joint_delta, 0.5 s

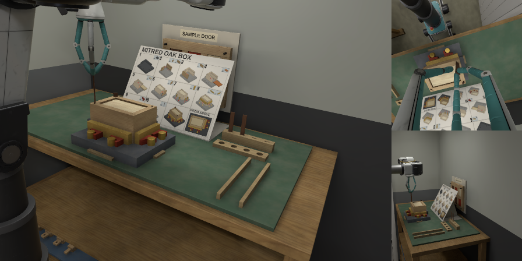R joints 90 5 -84 109 92 -96 61, 416 164 243, -1 0 -100, 72 69 -1, 8, tips 0 -17 199, 6 3 200, -6 3 200. Torso joints 469. Base. Camera -257 -544 456, 82 41 -39, 48 -88 8

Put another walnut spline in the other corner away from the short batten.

R492501494500493506505492t500500500i492499497m508499497 B500500500
